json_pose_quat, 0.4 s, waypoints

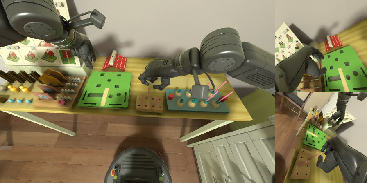R 401 -41 934, 11 13 -99, 32 94 16, 5, tips 18 32 106, 18 62 108, 6 43 74, -10 40 66, -22 40 59. L 479 196 983, 0 0 -100, -98 -21 0, 32, tips 15 -23 124, 24 -70 125, 7 -70 125, -10 -40 66, -21 -39 59. Base. Camera 164 3 1238, 57 2 -82, 2 -100 0
{"right": {"position": [0.401, -0.041, 0.934], "rotation": [0.045, 0.165, 0.983, 0.072], "gripper": 0.005, "thumb": [0.018, 0.032, 0.106], "index": [0.018, 0.062, 0.108], "middle": [0.006, 0.043, 0.074], "ring": [-0.010, 0.040, 0.066], "little": [-0.022, 0.040, 0.059]}, "left": {"position": [0.479, 0.196, 0.983], "rotation": [0.001, 0.778, -0.628, 0.000], "gripper": 0.032, "thumb": [0.015, -0.023, 0.124], "index": [0.024, -0.070, 0.125], "middle": [0.007, -0.070, 0.125], "ring": [-0.010, -0.040, 0.066], "little": [-0.021, -0.039, 0.059]}, "base": [0.000, 0.000, 0.000]}

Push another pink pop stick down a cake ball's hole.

{"right": {"position": [0.400, -0.039, 0.924], "rotation": [0.045, 0.166, 0.982, 0.073], "gripper": 0.006, "middle": [0.006, 0.044, 0.073]}, "left": {"thumb": [0.015, -0.024, 0.124], "index": [0.024, -0.071, 0.125], "ring": [-0.010, -0.041, 0.065]}}
